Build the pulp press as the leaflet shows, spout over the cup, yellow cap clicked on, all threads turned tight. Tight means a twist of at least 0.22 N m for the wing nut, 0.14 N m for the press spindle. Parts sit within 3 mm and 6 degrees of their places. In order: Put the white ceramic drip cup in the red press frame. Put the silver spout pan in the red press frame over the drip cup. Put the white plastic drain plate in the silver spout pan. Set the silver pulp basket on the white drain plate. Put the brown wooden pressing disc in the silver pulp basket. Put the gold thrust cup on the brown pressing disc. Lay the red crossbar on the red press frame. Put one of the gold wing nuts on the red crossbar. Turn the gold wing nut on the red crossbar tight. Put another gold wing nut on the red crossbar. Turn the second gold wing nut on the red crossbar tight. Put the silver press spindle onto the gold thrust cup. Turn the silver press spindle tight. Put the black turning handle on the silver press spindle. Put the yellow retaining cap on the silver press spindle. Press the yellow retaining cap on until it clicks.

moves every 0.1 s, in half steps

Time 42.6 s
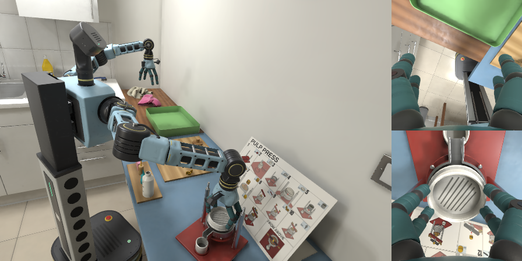C526 R537648389500600501429499570071t519456631i519544631m481544631r481457631e461578384 L432592607500600500575500434112t519566631i519434631m481434631r481566631e361558586

R497502499
R497506499
R497508499
R497512499
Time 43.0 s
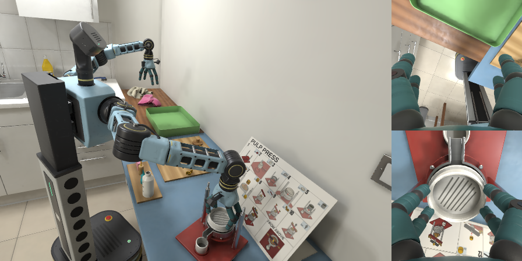C526 R537648389500600501429499570071t519456631i519544631m481544631r481457631e462578385 L432592607500600500575500434112t519566631i519434631m481434631r481566631e361558586

R497512499
R497514499
R497512499
R497512499
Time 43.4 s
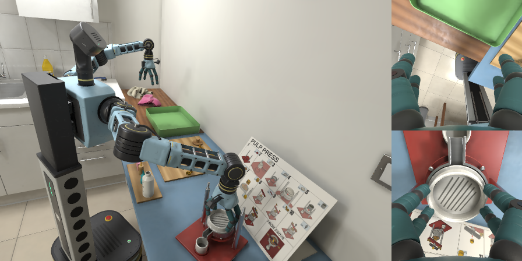C526 R537651389500600501429499570071t519456631i519544631m481544631r481457631e462578385 L432592607500600500575500434112t519566631i519434631m481434631r481566631e361558586

R497512499
R498514501
R498514501
R497498499
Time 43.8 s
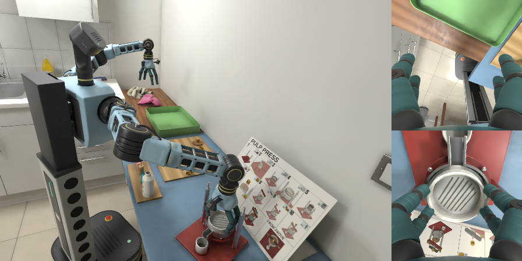C526 R537652389500600500429500570071t519456631i519544631m481543631r481456631e463578385 L432592607500600500575500434112t519566631i519434631m481434631r481566631e361558586

hold
hold
hold
hold
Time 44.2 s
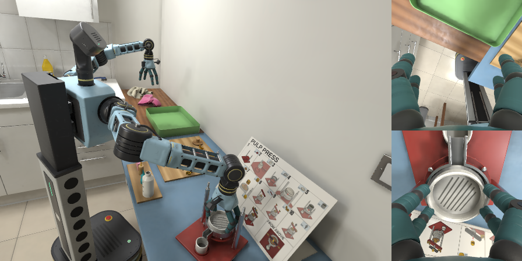C526 R537652389500600501429500570071t519456631i519544631m481543631r481457631e462578385 L432592607500600500575500434112t519566631i519434631m481434631r481566631e361558586

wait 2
R498498501t500507500i500488500m500488500r500512500
Rt500501500i500499500m500499500r500501500
Rt500498500i500502500m500502500r500498500
Rt500496500i500504500m500504500r500496500
Rt500493500i500506500m500506500r500494500
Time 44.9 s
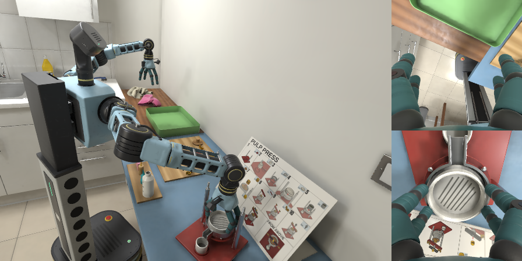C526 R537652389500600501429499570078t519453631i519547631m481547631r481453631e463578385 L432592607500600500575500434112t519566631i519434631m481434631r481566631e361558586

Rm500506500r500494500
Rt500497500m500504500r500496500
Ri500501500
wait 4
R496484500
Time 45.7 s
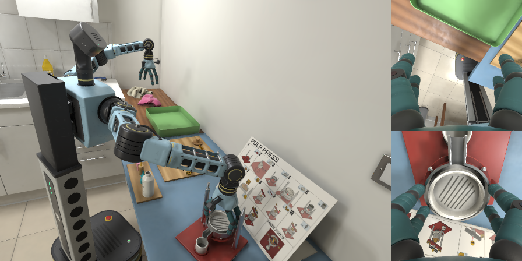C526 R537652389500600501429499570086t519449631i519551631m481551631r481449631e463578385 L432592607500600500575500434112t519566631i519434631m481434631r481566631e361558586

R496458500
R496418500
R498376501e488480499
R496344502e492474502
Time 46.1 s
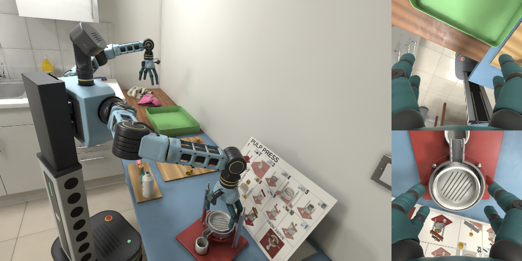C526 R537645389500600501429500570086t519449631i519551631m481551631r481449631e461576384 L432592607500600500575500434112t519566631i519434631m481434631r481566631e361558586

R497324504e498472505
R488326521498498501500e502470508
R474346555500494500500e501472506
R458386595500490500500e485462505
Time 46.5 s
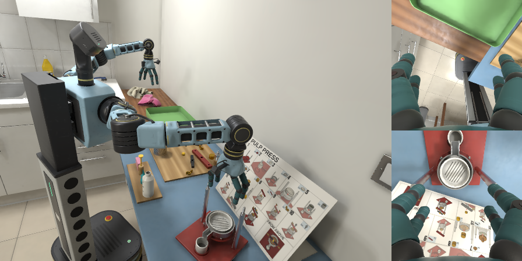C526 R536617392500600500428500570086t519449631i519551631m481551631r481449631e460572385 L432592607500600500575500434112t519566631i519434631m481434631r481566631e361558586

R445440631500484500500e479464504
R436488653499482503500
R430520665501480502500
R428534668502480504500
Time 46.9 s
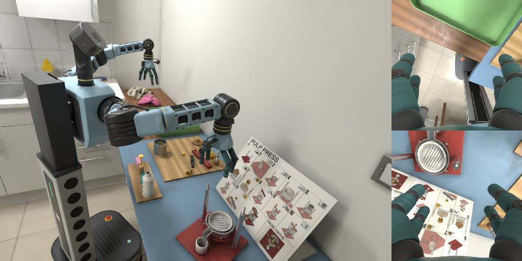C526 R528610413501600499423501563086t519449631i519551631m481551631r481449631e457567385 L432592607500600500575500434112t519566631i519434631m481434631r481566631e361558586

R427540671504480503500
R427540671504480503500e541512511
R427542671503480501500e560518517
R427540671503480501500e581528527
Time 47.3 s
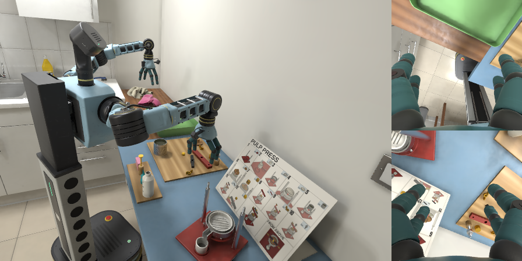C526 R518616436500600499417501556086t519449631i519551631m481551631r481449631e461568387 L432592607500600500575500434112t519566631i519434631m481434631r481566631e361558586

R427540671503480501500
R427542671503480501500
R426542669503480501500
R423542668503480501500
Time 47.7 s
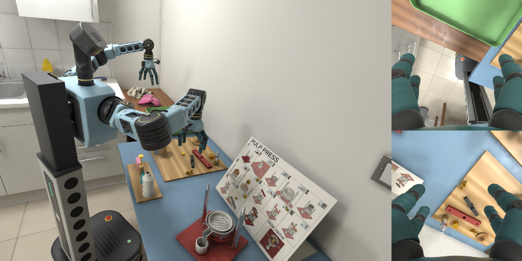C526 R506623465501600498411501546086t519449631i519551631m481551631r481449631e478574395 L432592607500600500575500434112t519566631i519434631m481434631r481566631e361558586

R419542668504478503500
R413544666505478502500e619634653
R406544661505474502500e594626674
R395544653504472500500e568594676
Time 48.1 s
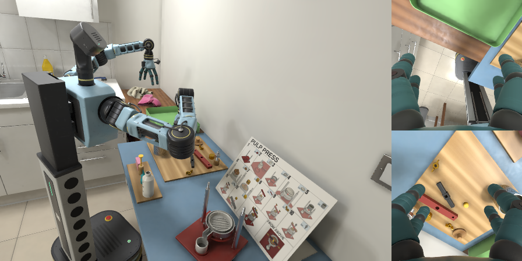C526 R494630490500600499406500535086t519449631i519551631m481551631r481449631e497593416 L432592607500600500575500434112t519566631i519434631m481434631r481566631e361558586

R384546643502468499500e549558674
R377548631502466499500e530534668
R376554618502466499500e516516657
R390558598502470499500e504516632
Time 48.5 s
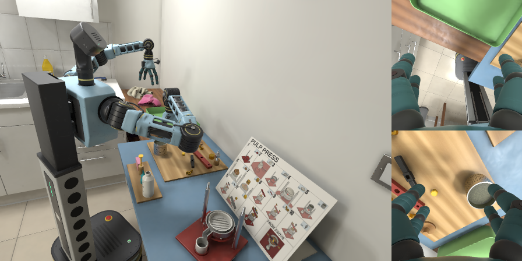C526 R476637511500600499402500519086t519449631i519551631m481551631r481449631e503601443 L432592607500600500575500434112t519566631i519434631m481434631r481566631e361558586

R418564568502476499500
R446558540
R473542518503492501500
hold
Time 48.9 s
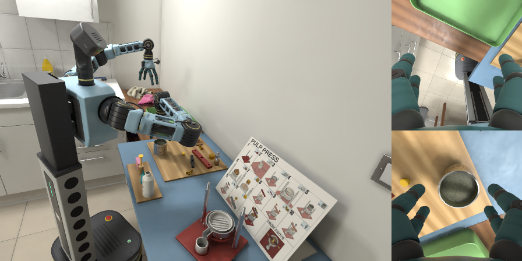C526 R465646520501600499400501508086t519449631i519551631m481551631r481449631e502604455 L432592607500600500575500434112t519566631i519434631m481434631r481566631e361558586

hold
hold
hold
hold
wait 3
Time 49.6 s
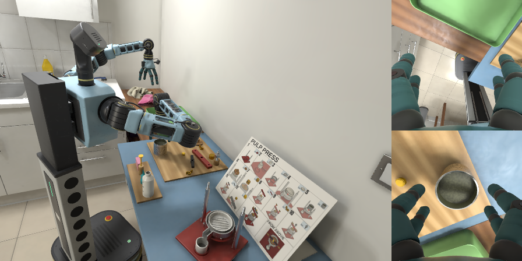C526 R465647521500600500400500508086t519449631i519551631m481551631r481449631e502605455 L432592607500600500575500434112t519566631i519434631m481434631r481566631e361558586

hold
R499518498t499505500i500495500m500495500r500504500
R498538496
R498554496t500505500i500495500r500504500
R498556496t500505500i500495500m500495500r500505500
